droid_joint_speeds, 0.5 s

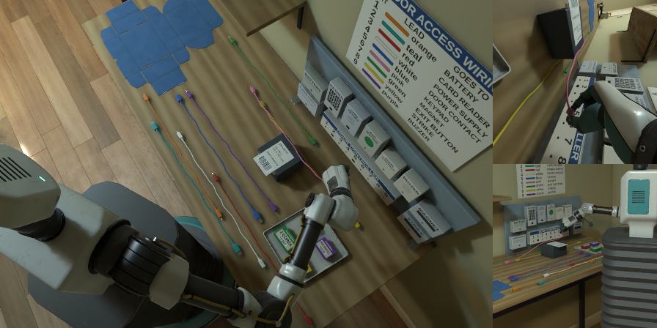R joints 3 56 96 73 -42 -79, 523 -486 103, 62 -33 -71, 48 88 0, 2, tips 16 35 125, 16 59 126, 6 45 63, -10 43 56, -22 42 51. Torso joints 401. Base. Camera 68 -445 1216, 29 21 -93, 49 -87 -5

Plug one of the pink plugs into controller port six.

[0.26, -0.20, -0.24, -0.06, -0.17, -0.19, 1.00, 0.000, 0.000, 0.000, 0.000, 0.000, 0.000, 0.000, 0.000, 0.000, 0.000, 0.000, 0.000, 0.000, 0.000, 0.000, 0.000, 0.000, 0.000, 0.000]
